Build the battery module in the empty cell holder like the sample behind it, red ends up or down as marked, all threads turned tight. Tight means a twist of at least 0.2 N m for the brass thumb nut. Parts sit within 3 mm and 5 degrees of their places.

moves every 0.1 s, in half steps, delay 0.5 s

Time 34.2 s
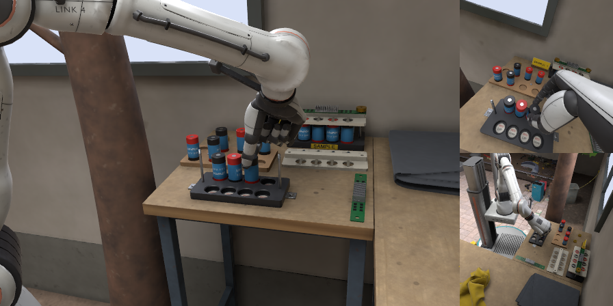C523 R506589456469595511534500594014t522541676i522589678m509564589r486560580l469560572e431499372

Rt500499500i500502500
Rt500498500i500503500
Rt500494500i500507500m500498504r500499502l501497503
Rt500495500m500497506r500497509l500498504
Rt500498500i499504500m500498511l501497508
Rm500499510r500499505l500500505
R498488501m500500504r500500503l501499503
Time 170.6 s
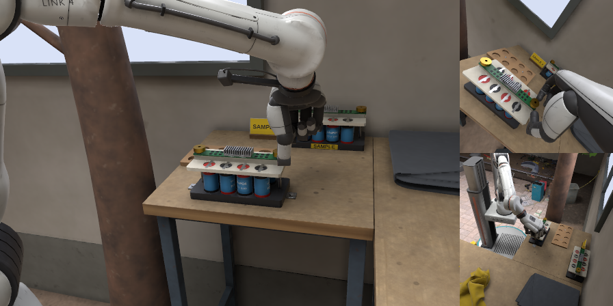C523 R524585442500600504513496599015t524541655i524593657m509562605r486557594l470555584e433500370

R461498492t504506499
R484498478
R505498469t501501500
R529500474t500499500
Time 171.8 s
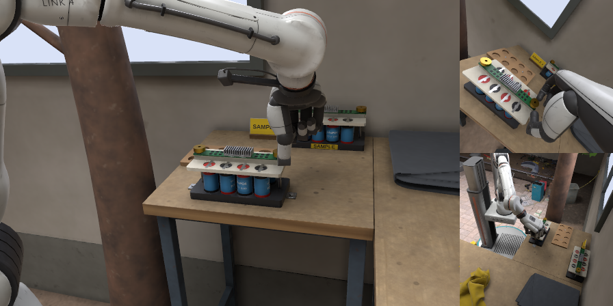C523 R524585442500600504513496599015t524541655i524593656m509562605r486557594l470555584e433500370

R485498501t503502499
Rt503503499
Rt503503499
Rt503504499
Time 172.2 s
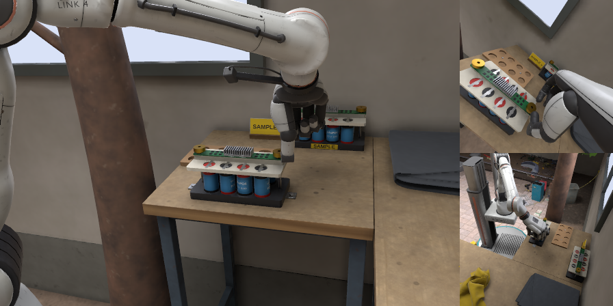C523 R523585446500600504513496599016t522539655i525592656m509562605r486557594l470555584e431499370

hold
Rt502505499
hold
hold
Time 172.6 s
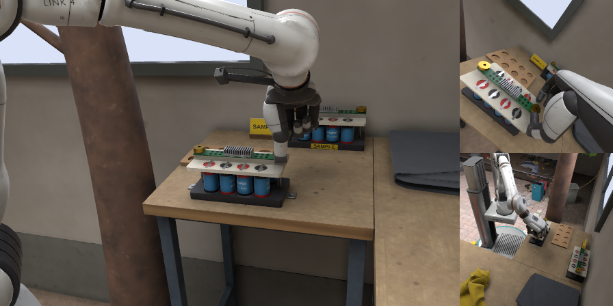C523 R521585445500600504513496599017t523539655i525592656m509562605r486557594l470555584e430499369

R488498508t502505499
R475498513t501505499
R470498506t501506499
R473498490
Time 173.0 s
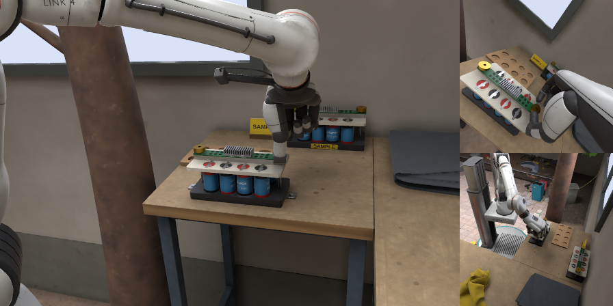C523 R520585445500600504513496599016t525540655i525592656m509562605r486557594l470555584e430499369

R490498476t500502499
R509498470500498500500t499497500
R532500477500488500500
R551500489498478501500
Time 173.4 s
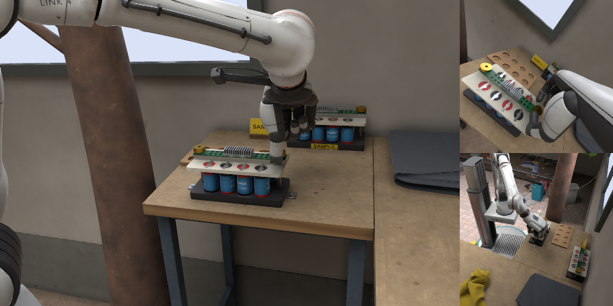C523 R517585447500600504513496599015t526541655i525592656m509562605r486557594l470555584e427498369

R552502506498474501500
R532504521499474503500
R504500530500472500500
R482498527500472500500
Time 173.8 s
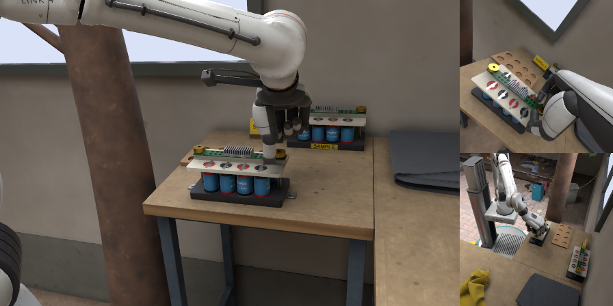C523 R517585442501600505512495599013t525544654i525593657m509562605r486557594l470555584e427498368

R459498511500474500500
R448498496500474500500
R469500489501476502500t502503500
R505500490501476502500
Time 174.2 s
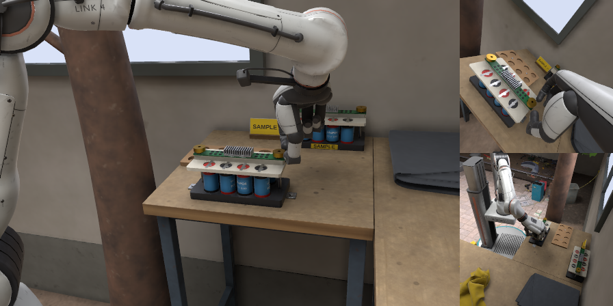C523 R525585445499600504492496600014t525542654i525592656m509562605r486557594l470555584e441503373

R518502492501474502500t501504499
R509502497500472500500t501503499
R500500500498470501500
R496498501499468503500t500502500
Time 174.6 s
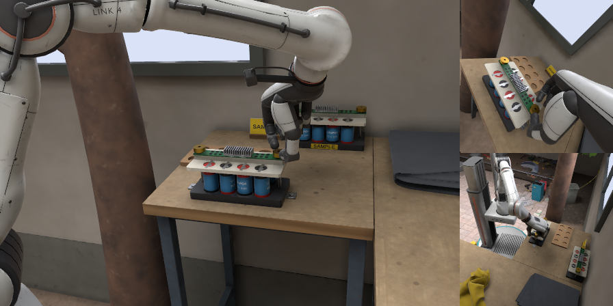C523 R518585446499600503471497596018t523538655i525592656m509562605r486557594l470555584e441503374

R498498501499468503500
R498500501498470501500t499501500
R498500501500480500500
hold
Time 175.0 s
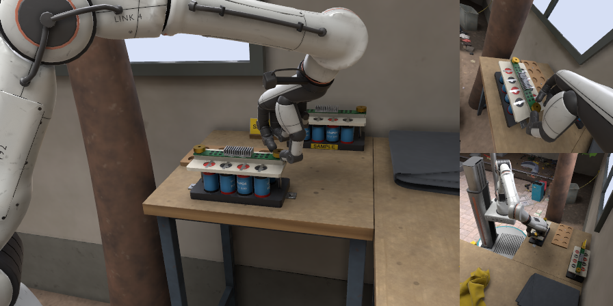C523 R520585445499600504452496588014t525542654i525592656m509562605r486557594l470555584e449507377

hold
hold
Rt500499500
Rt499499500
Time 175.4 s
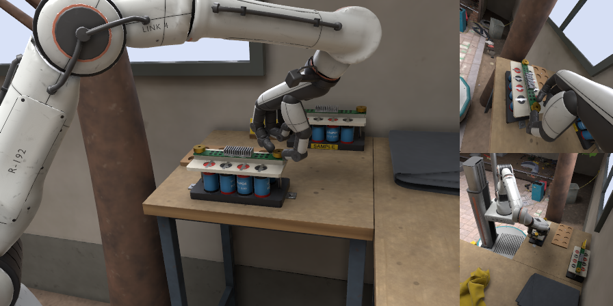C523 R520585445498600503434496575013t525542655i525592656m509562605r486557594l470555584e454512381

R496498499
R495498497t500499500
hold
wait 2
R498498501500502500500t500505500i500495500
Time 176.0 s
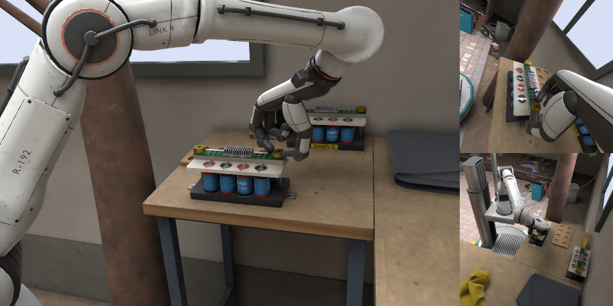C523 R520585445497600503433496574014t524542655i525592656m509562605r486557594l470555584e455512381

R498498501500506500500
R497498499500508500500t500501500i501495500
R497498499500510500500t500499500i501495500
R497498499499512498500i501495500
R497498499499514498500t501503498i500497498m500500499r500500499
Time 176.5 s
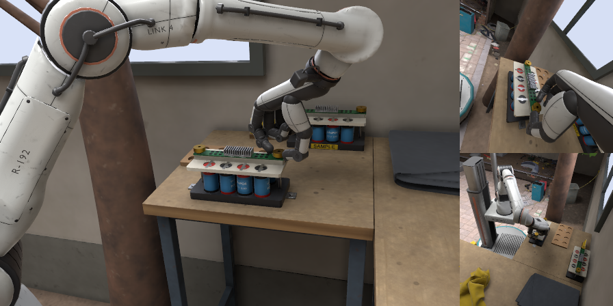C523 R520585445497600503433496574015t524541655i525592656m509562605r486557594l470555584e454512381

R499498498500516500500t501511496i501493496m500500496r500500496l500501497
R499498498500520500500t502517493i502487492m500499495l501500496
R499498498500524500500t502517493i503486493m500500495r500500496l501501496
R497496499501528497500t502518493i503484492m500500495r500500496l501501496
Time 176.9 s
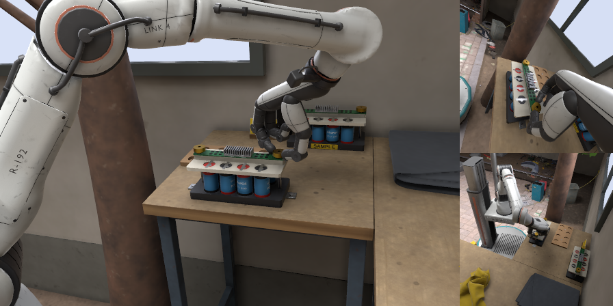C523 R520585445497600503438496578011t524542655i525586657m509562605r486557594l470555584e452510379

R497496499501530497500m500500496r500500496
R497496499501530497500m500500496r500500496l500501497
R499496498502530499500m500500496r499501496l500501497
R499496498500530500500
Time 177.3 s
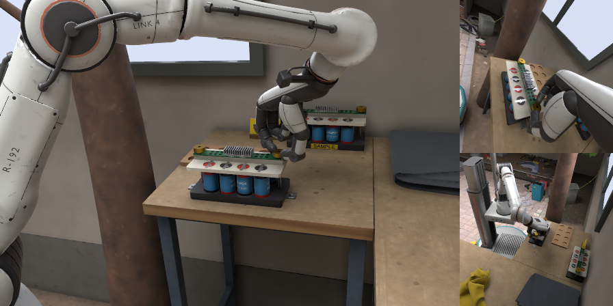C523 R520585445497600502449497586008t524544654i525585656m509562601r486557590l470556581e449508377

R499496498499532498500m500500496r500501496l500501497
R497496499501532497500
R497496499501530497500m500501497r500501497l500501497
R499496498499528498500
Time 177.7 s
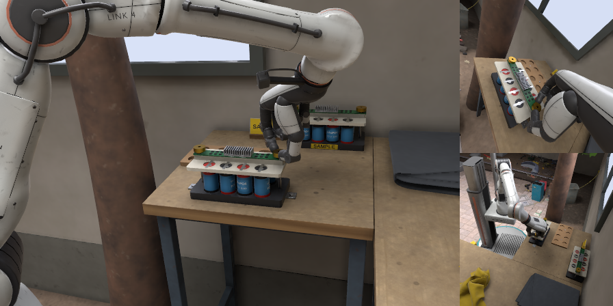C523 R520585445498600503470496595007t524545654i525585656m509562596r486557586l470557577e442504374

R499496498499530498500m500502498r499502498
R499496498501530497500
R499496498501530497500
R499496498500530500500
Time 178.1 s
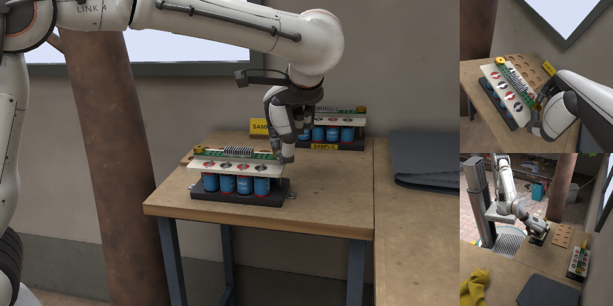C523 R520585444499600504493496600007t524545654i525585656m509562591r486558582l469558574e435500371

R499496498500530500500
R499496496499530498500
R497496497499530498500
R499496498499530498500
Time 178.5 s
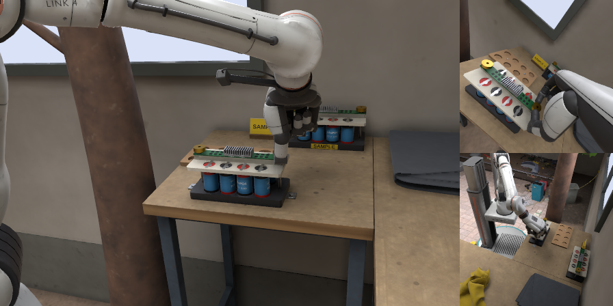C523 R520585444500600504516496599008t524545654i525585656m509564589r486560580l469559572e428498369

R499496498499530498500
R499496496499530498500
R499496496500530500500
R499498496500530500500
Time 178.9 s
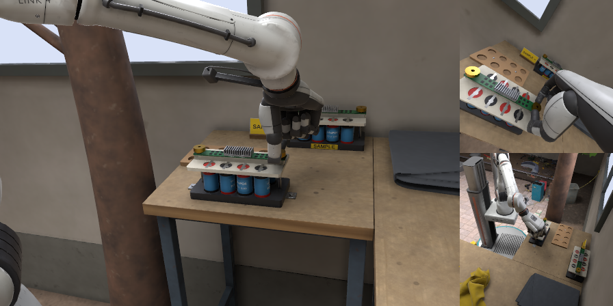C523 R520585444501600504539496592008t524545654i525585656m509564589r486560580l469559572e421497366

R499496496499530498500
R497496497499530498500
R497498497500530500500
R497498497500532500500
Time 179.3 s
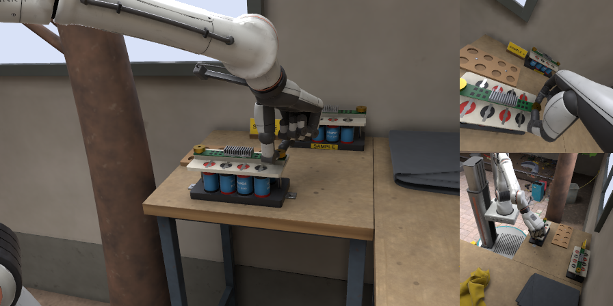C523 R520585444502600504559496581008t524545654i525585656m509564589r486560580l469559572e416496365

R499498496498532501500
R497498497498530501500
R497498497499530498500
R499498496499530498500
